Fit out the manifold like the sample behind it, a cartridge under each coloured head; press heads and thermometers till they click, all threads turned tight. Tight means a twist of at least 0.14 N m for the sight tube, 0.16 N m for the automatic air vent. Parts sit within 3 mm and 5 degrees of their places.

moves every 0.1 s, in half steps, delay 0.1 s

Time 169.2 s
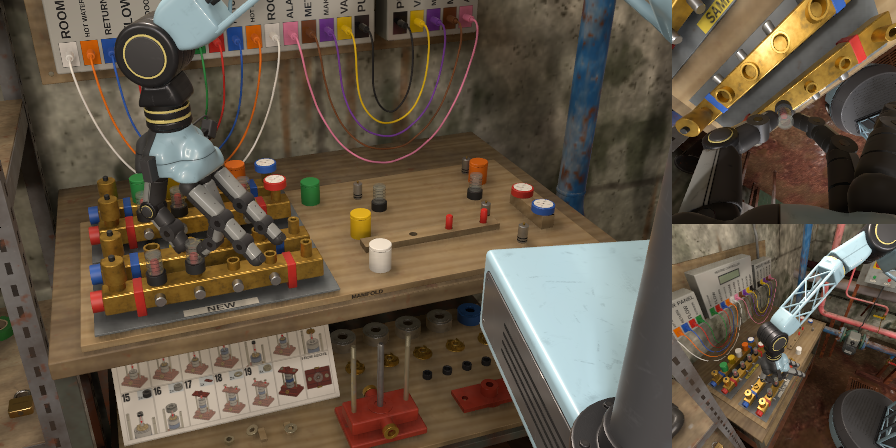C528 R443632474504600498591495459015t500481675i530624657m500519677r470626656e536498457

R502504501
R502500501
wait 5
R502500501500524500500
R504502501500550500500
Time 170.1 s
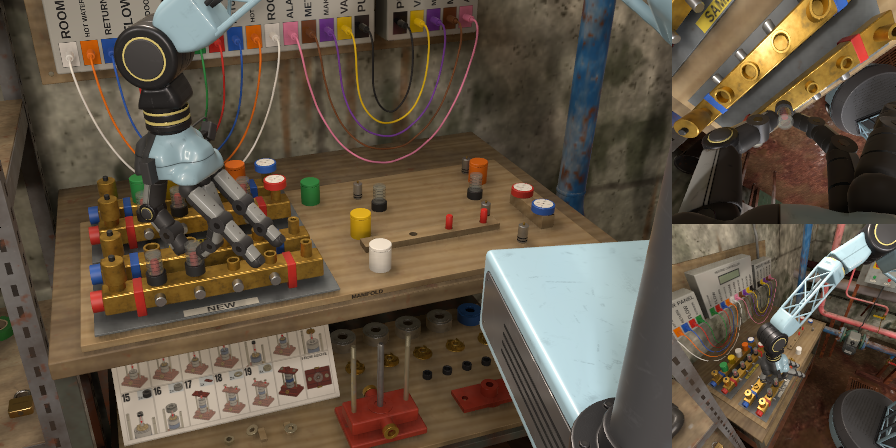C528 R443632474504600498591495459015t500481675i530624657m500519677r470626656e535499457

R504502501500572500500
R504502501500588500500
R506502502500596500500
R506502500500598500500
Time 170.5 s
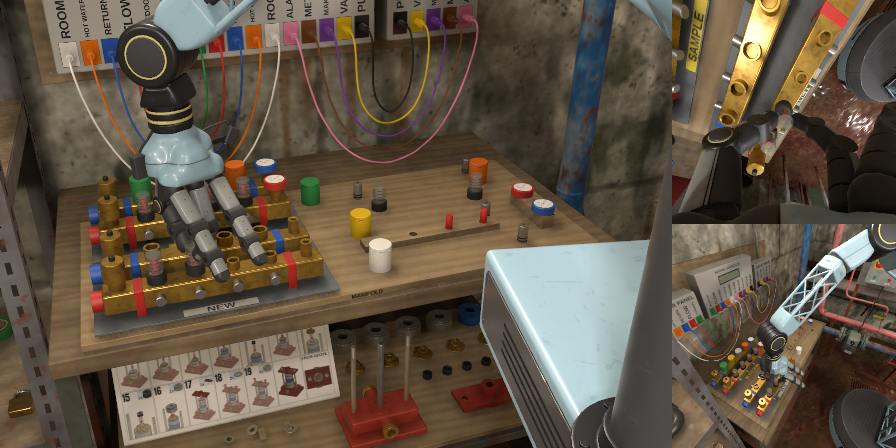C528 R443632475503600496560495420015t500481675i530624657m500519677r470626656e533496454

R506502500500598500500
R505502498500596500500
R505502498500596500500
R505502498500598500500
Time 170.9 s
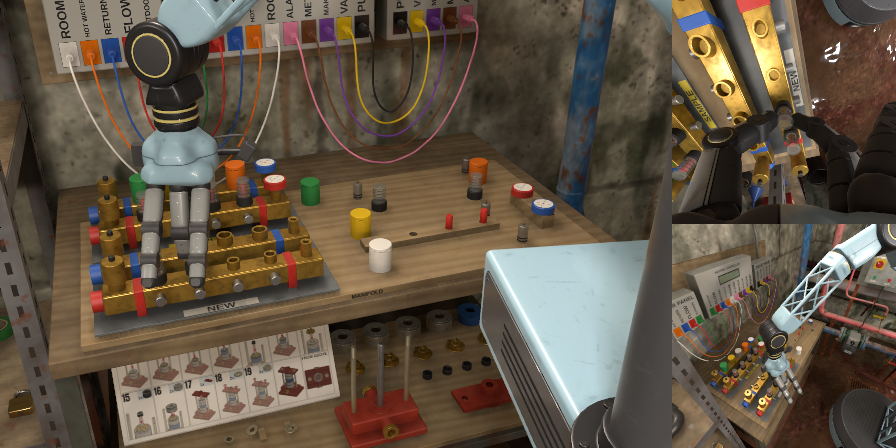C528 R444632475500600495491495401015t500481675i530624657m500519677r470626656e529491449

R505502498500598500500
R506502496500596500500
R504502495500596500500
R504502495500596500500
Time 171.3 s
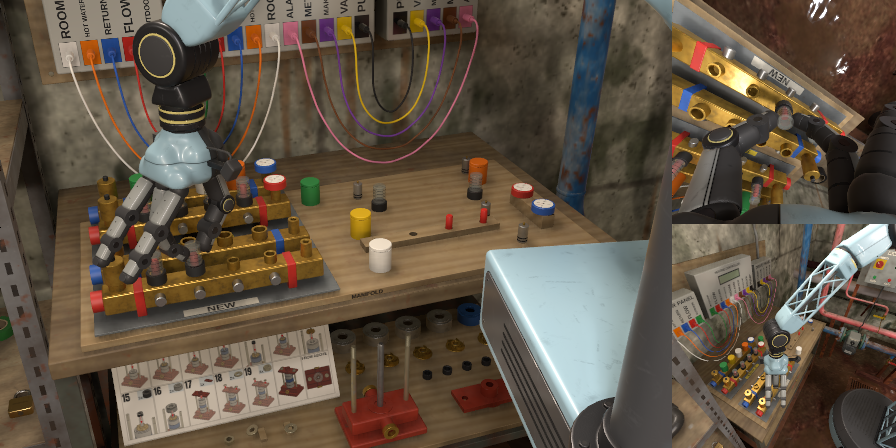C528 R444632475496600496427494432015t500481675i530624657m500519677r470626656e525485442

R504502495500596500500
R502502494501598498500
R502500494501598498500
R500500494500596500500
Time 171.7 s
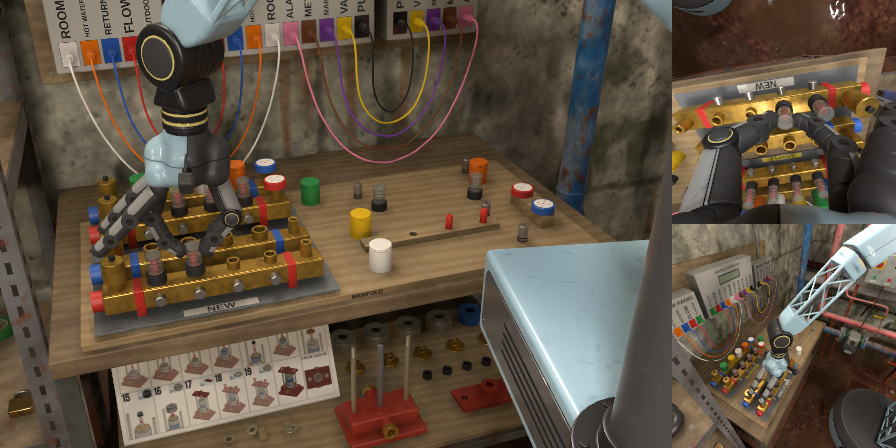C528 R444632475495600499400495499014t500481674i530624657m500519677r470626656e518481432

R500502496500598500500
R500502496501600498500e449498439
R500500496501600498500
R499502497500598500500
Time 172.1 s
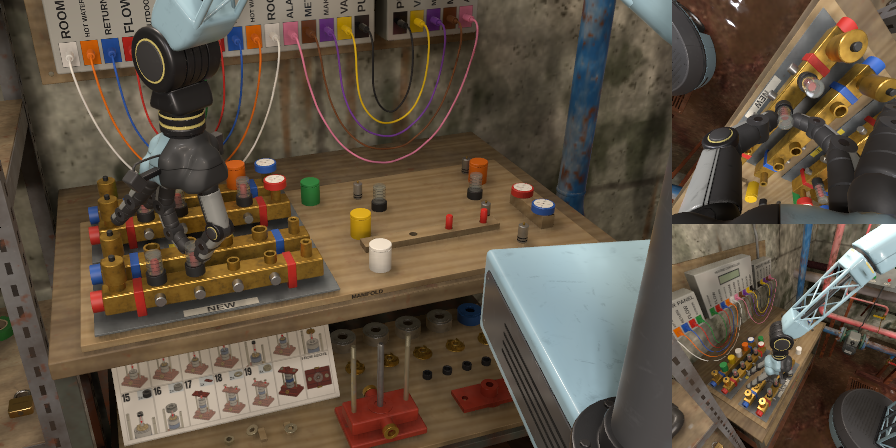C528 R444633474496600503426495567015t500481675i530624657m500519677r470626656e509480421

R499502497500596500500
R497500497501596498500
R496502499501596498500
R498502499502596501500
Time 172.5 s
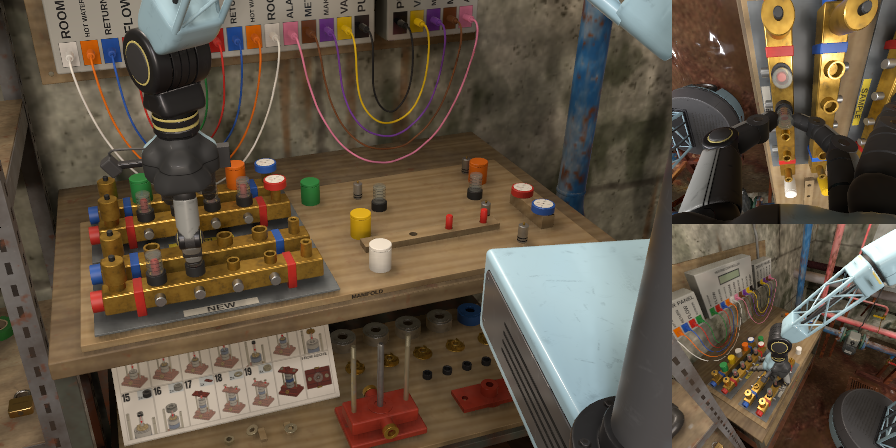C528 R444633474499600505490495599015t500481675i530624657m500519677r470626656e500482410

R498500499502596501500
R497502501500596500500
R499500502500596500500
R499500502500596500500e465532463
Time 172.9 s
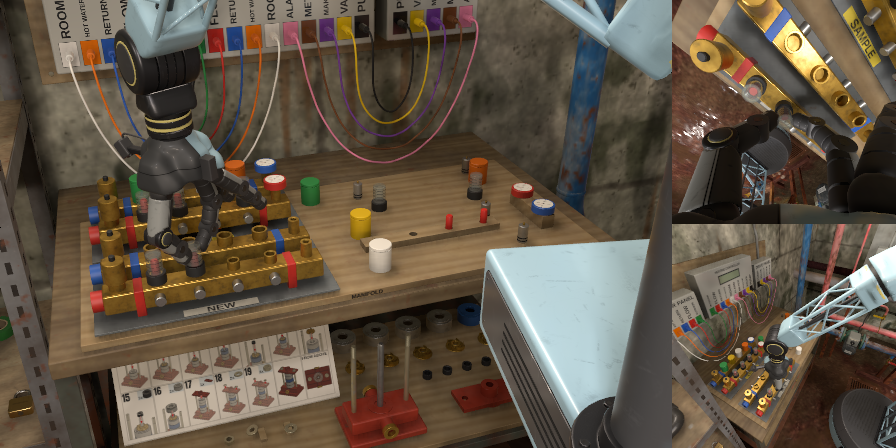C528 R444633474503600504560495580014t500481675i530624657m500519677r470626656e492486401

R499502502500596500500
R501500503500596500500
R501500503500594500500
R501502503500594500500
